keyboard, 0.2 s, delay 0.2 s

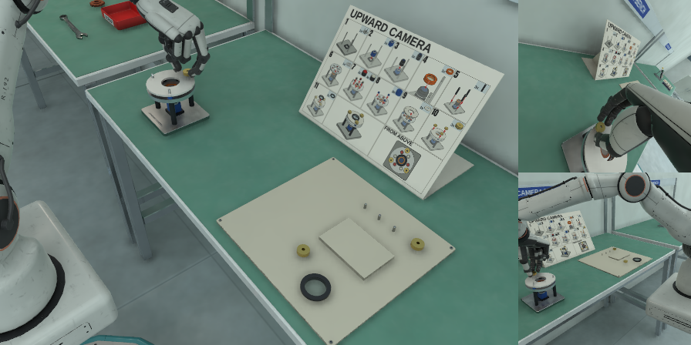R -191 593 1049, 0 100 -2, 94 -1 -33, 25, tips 22 43 176, 33 88 177, 9 89 177, -14 61 79, -31 59 72. Camera 720, 0 68 73, 100 0 0

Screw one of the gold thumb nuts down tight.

> d1 r1 q19 x1 index 1 1 0 ring 0 -1 1
